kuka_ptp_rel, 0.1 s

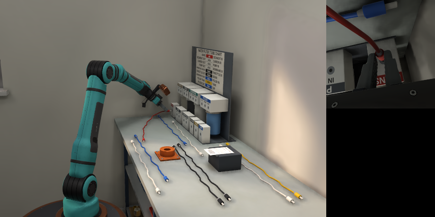R joints -50 18 95 -51 48 82, 705 565 60, 72 -4 -70, 6 100 0, 13. Camera -33 -1621 623, 30 92 -24, 95 -31 0

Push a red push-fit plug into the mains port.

PTP_REL {A1 0.17, A2 0.14, A3 -0.16, A4 0.04, A5 -0.11, A6 -0.15}
GRIP(0.0)
